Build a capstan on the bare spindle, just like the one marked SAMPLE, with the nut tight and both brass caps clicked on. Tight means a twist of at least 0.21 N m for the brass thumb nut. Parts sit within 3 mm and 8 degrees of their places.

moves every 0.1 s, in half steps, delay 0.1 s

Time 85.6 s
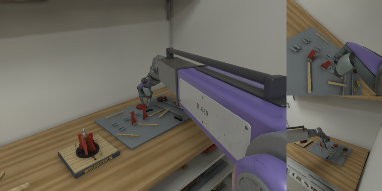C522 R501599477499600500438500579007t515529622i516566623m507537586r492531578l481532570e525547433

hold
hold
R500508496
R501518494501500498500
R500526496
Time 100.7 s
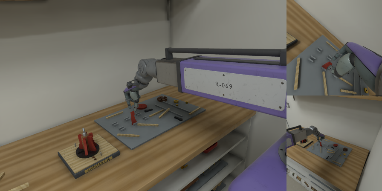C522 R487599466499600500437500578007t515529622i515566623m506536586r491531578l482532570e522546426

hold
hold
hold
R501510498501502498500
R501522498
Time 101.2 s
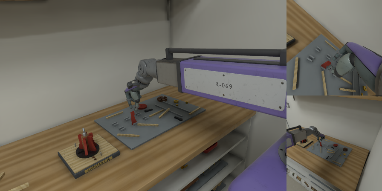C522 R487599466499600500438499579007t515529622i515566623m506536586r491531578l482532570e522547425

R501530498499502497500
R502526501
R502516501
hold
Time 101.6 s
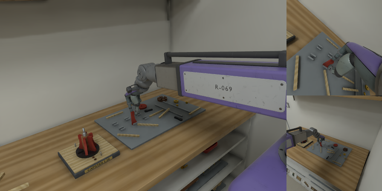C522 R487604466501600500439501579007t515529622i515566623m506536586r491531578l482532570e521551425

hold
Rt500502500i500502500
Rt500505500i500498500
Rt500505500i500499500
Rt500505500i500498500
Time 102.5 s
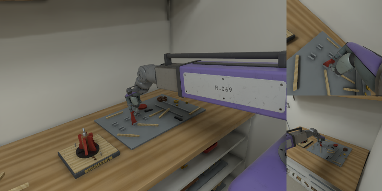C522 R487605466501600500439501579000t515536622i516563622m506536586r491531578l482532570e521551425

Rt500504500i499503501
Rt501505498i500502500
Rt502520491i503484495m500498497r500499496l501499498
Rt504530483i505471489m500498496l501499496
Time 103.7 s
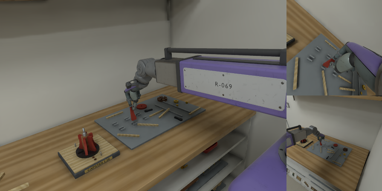C522 R487598466501600500439501579000t516543621i517560622m506536583r492529570l484530560e521546425

R502498501
Rm500499496r500500497l500501499
R499498502502504501500
R494496504502512501500
R484496506502528501500t505530482m500499496r500501498
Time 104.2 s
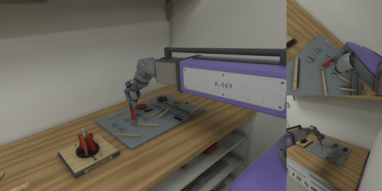C522 R487598466501600500439501580000t516543621i516561622m506536581r492528566l483531557e521546425

R474494508502544501500
R466496506502556501500m500499496r500501498
R464500506502562501500m501499496r500500498
R464508501502566501500
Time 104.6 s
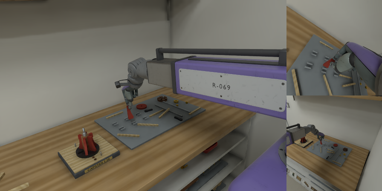C522 R482598467500600501463500593000t516543621i516561622m506535578r492529565l483531557e512546423

R466516497503564499500m500499496
R472516494503554499500
R481514493503538499500
R490508493500522500500m500499497
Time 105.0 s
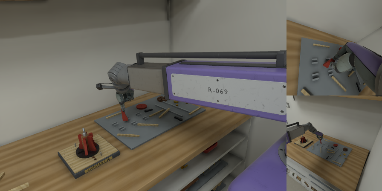C522 R476600467501600502504498600000t516543621i516561622m507534573r492529564l483531557e496548421

R499504497500510500500
hold
hold
hold
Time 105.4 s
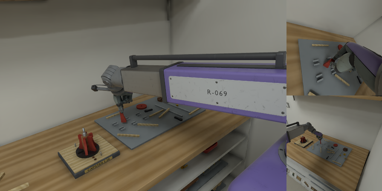C522 R474602467501600502515498599000t516543621i516561622m507533571r492529564l483531557e491550420

hold
R501504498499500502500
R500512500498498504500
R502516501
R502512501
R503506499
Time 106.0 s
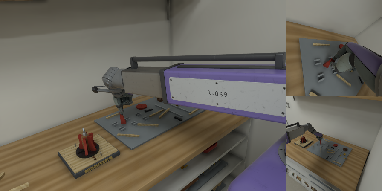C522 R474604467499600501514499599000t516543621i516561622m507533571r492529564l483531557e492551420

hold
hold
hold
R504498502t503516492i503484495r500500499
R503498503t499500500i500501500m500500501r500500499
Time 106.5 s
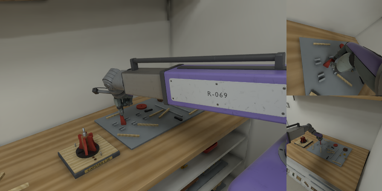C522 R474605467499600501514499599000t516543621i516561622m507533571r492529564l483531557e492552420

R502498505t500499500m500500501r499500500
R502498505m500500499r499500500
Rt500499500i500499500m500500499r500500499
Ri500501500r500500499
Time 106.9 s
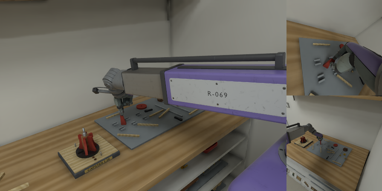C522 R474605467499600501514499599000t515541621i516563622m507533572r492529565l483531557e492552421

Rt501495500i500504500m500500501r500500501l500500501
Rt500490500i499507500m500502505r500501505l500500502
Rt500489500m500501509r500501506l500500506
Rm500501506l500501509
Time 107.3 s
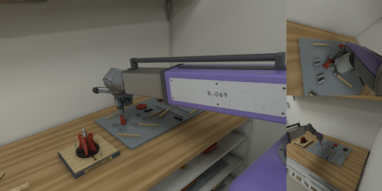C522 R474605468499600501514499599000t516537622i516567622m507534573r492529566l483531557e492552421

R503496499i500500501m500500508r499502508
R503482499m500501506l499501505
R502464501500498500500i500498500m500501506r499501504
R495462506501478498500i500498500r500500502l500501504
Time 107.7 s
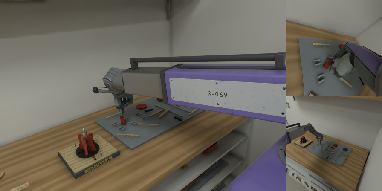C522 R474604468499600501514499599008t515529621i515570623m507535583r491531575l482532566e492551421

R486474511500452496500i500497500m499501502
R483486514500434491500r500500501l500500502
R481490513502428490500m500501501l500500501
R480494510504424491500l500500501
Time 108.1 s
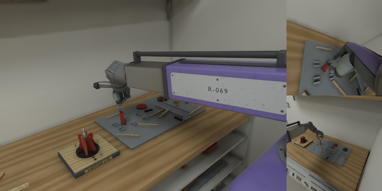C522 R472599469503600501487499599007t515529621i515567623m506536586r491531578l482532569e495547423

R482496509503424493500
R483498508503422493500
R486498507505424494500
R488498503507424494500
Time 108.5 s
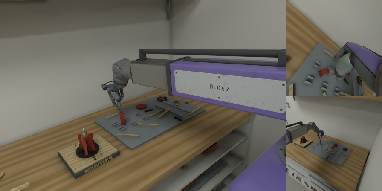C522 R468598472508599506440500580007t515529622i515566623m506537587r491531578l482532570e500546429

R490498502509424495500
R494500499510424498500
R496500498510424498500
R500500496510424498500
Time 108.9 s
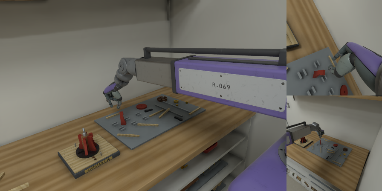C522 R465598472506598516408499539007t515529622i515566623m506537587r491531578l482532570e504546437

R501500494509424500500
R505500494508424502500
R507500494510424502500
R511500494509424504500
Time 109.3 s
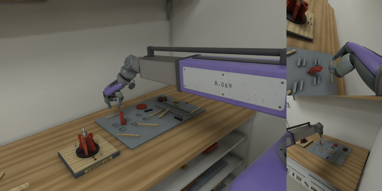C522 R465598472497597524401500489007t515529622i515566623m506537587r491531578l482532570e507547445

R513500491509424504500
R518500491506424505500
R521500492506424505500
R525500494506424507500
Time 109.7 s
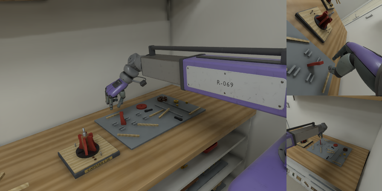C522 R466598470481595526419500441007t515529622i515566623m506537587r491531578l482532570e509548455

R528500496505424509500
R531500495505426509500
R533500495503430508500
R528500497501442507500
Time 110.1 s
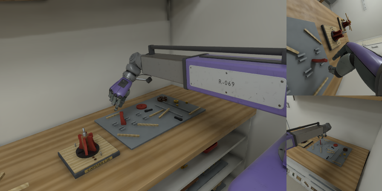C522 R471599469465592516459500409007t515529622i515566623m506537587r491531578l482532570e509549466

R521500498500460504500
R512500499499478502500
hold
hold
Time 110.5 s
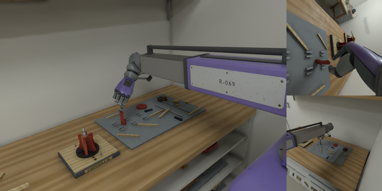C522 R474599468458590505487500401007t515529622i515566623m506537587r491531578l482532570e508550472

hold
hold
R503510497501496498500
R502522496501492498500
R502528496501492498500
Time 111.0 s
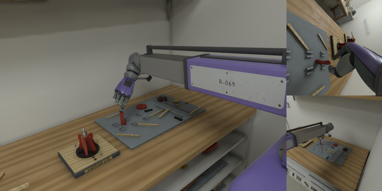C522 R474600468458591505489500401007t515529622i515566623m506537587r491531578l482532570e507550472

R501526498
R503516499
hold
R503498499
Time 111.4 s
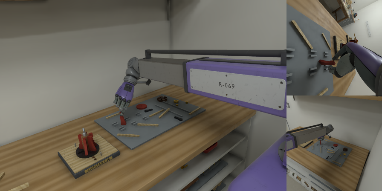C522 R474605468459591503493500400007t515529622i515566623m506537587r491531578l482532570e506555473

Ri500498500
Rt500504500i501495499
Ri501495499
Ri500498500
Rt499503500i499502500
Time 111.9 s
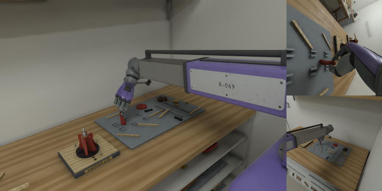C522 R474605468459591503493500400002t515532622i516561622m506537587r491531578l482532570e506555473

Rt499503500
Rt500503501i500499500
Rt500504500i500496499
Rt500504500i500495499
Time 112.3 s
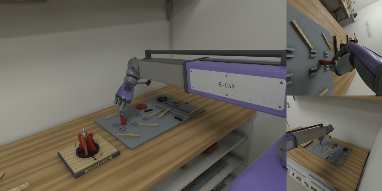C522 R474605468459591503493500400000t515535622i516562622m506537587r491531578l482532570e506555473

Rt500505500i500497500
Rt500502500i499506501
Rt502511495i501495499m500499498r500500498l501500499
Rt504524488i504479493m500498496r500499496l501499496
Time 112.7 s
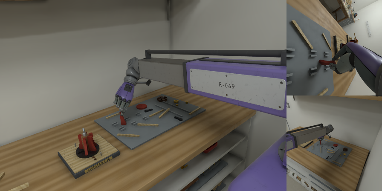C522 R474605468459591503493500400000t515539622i516563622m506537587r491531578l482532570e506555473

Rt505533481i506467485m500498496r500499496l502499496
R501496498t504531483i505468486m500498496r500499496l502499496
R501486498m500498496r500499496l502500496
R503474499t506531482i505470487m500498496r500499496l501499496
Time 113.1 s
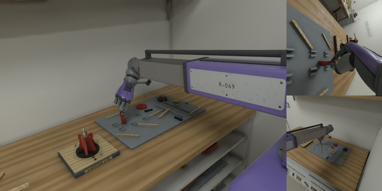C522 R474605468459591503493500400000t514542621i517559622m506536584r491530574l483531565e506555472

R503466499m500498496r500499496l501499496
R503466499m500498496r500499496l500499496
R501476498i506471487m500498496r500499496
Rm501499496r500499496
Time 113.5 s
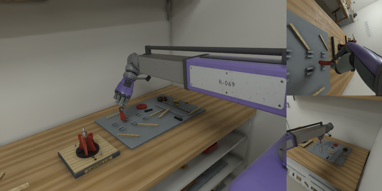C522 R474599468459591503493500400000t514541621i516559622m506536582r492529570l484530559e506550472

Rm501499496r500500496l500501499
hold
Rm500499496r500500497l500501499
R493496497499506502500
R475492488501516503500m500499496r500500497
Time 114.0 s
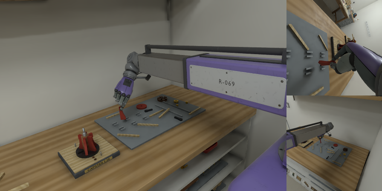C522 R474598468459591503492500400000t514542621i516559622m507535578r492528566l483531557e506549472

R443486476504534506500m500499496
R408478462507554510500
R388472452510570511500t507531482m500499496r500501498
R384472451513578510500
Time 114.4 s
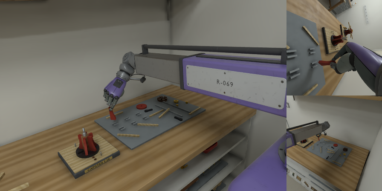C522 R460596464458589517466502406000t514542621i516559622m507534574r492528564l483531556e503547464

R391474450515582511500
R402476450516582509500m500499497
R415478450516580508500
R427480449517580506500
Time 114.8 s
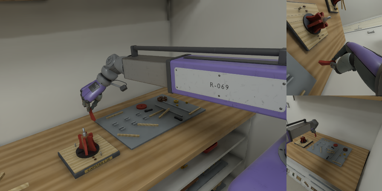C522 R440592455472585545422507438000t515542621i516560622m507533571r492529564l483531556e492544437

R439482446519578502500
R450482442520578500500
R461480436518578499500
R469480428517580497500
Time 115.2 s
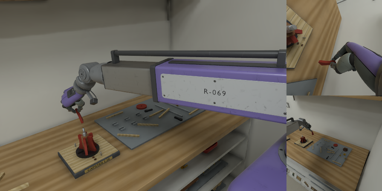C522 R429589445502579562401512488000t515542621i516560622m507533570r492529564l483531556e478543410

R481480421516580494500
R490478416518580491500
R499476407516580490500
R507478400513580486500
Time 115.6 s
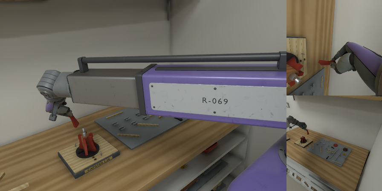C522 R427585430539572558410515542000t515542621i516560622m507533570r492529564l483531556e459542385

R510504401510574487500
R512548417508560488500
R509574442504540491500
R508572468501522494500
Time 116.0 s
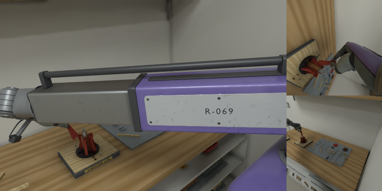C522 R429589411565565538439516577000t515542621i516560622m507533570r492529564l483531556e441545367

R506548487
R503522497
hold
hold
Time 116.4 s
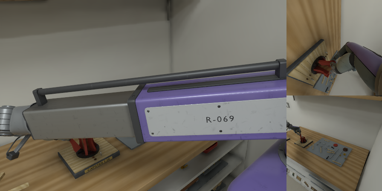C522 R430598408569564534444517581000t515542621i516560622m507533570r492529564l483531556e437555365

R503498499
hold
hold
hold
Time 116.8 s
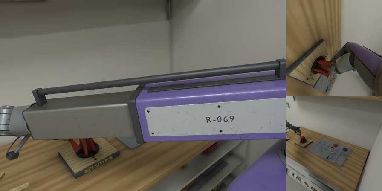C522 R430598408569564534444517581000t515542621i516560622m507533570r492529564l483531556e437555365

R509504504500494500500t508531482
R514510509499490497500
R514514509499490497500
R508512506
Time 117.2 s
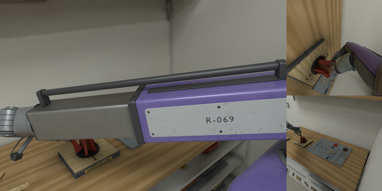C522 R431599409568563537441518578000t516543621i516560622m507533570r492529564l483531556e439556365

R504506502501498503500
R504502502504500506500
R511502496509502515500
R519500493512504526500
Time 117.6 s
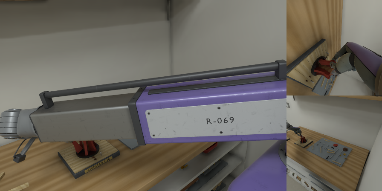C522 R431600410566564539439516578000t516543621i516560622m507533570r492529564l483531556e441557365

R528498493513504535500
R531500495508502539500
R530500501499502539500
R530502507489502539500
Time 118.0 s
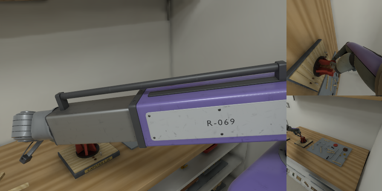C522 R435600408551575543439496579000t516543621i516560622m507533570r492529564l483531556e451557361

R528506515480502535500
R524510515477500531500
R515510511484500521500
R506510505
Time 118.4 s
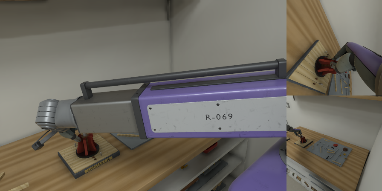C522 R439600410533589532441492581000t515543621i516561622m507533570r492529564l483531556e465554366

Rt507529483i506468486
hold
hold
R499502502499500497500
R496496500500500491500
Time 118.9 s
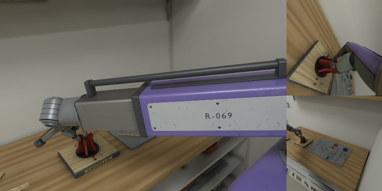C522 R439600410531590531441492581000t515543621i516560622m507533570r492529564l483531556e467553367

R481494498501498474500
R468494494502496457500
R459492490505494445500
R459492488505494445500
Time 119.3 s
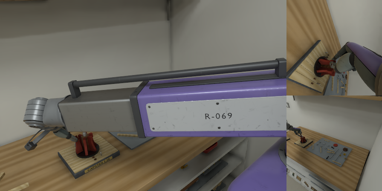C522 R435599410548581533439503579000t517543621i516560622m507533570r492529564l483531556e458552366

R468494492503494455500
R478496494503496470500
R492496498501498483500
hold
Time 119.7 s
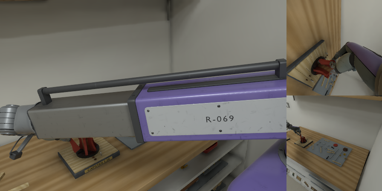C522 R430598408567565537440518578000t517543621i516560622m507533570r492529564l483531556e440554364

hold
hold
hold
R503498499498498499500
R502498501496494498500
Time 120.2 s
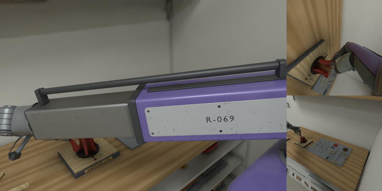C522 R430598408568563537440519578000t517543621i516560622m507533570r492529564l483531556e439555364

R504496502492492494500t504529483
R505496503491490491500
R505496503491490491500
R505498503494492495500
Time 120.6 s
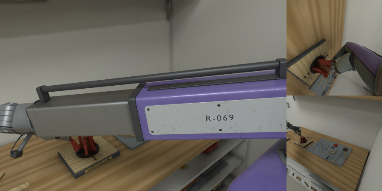C522 R430598409568562538436526573000t516543621i516560622m507533570r492529564l483531556e439554365

R510504507496496498500
R514510509
R512512508
R507510503
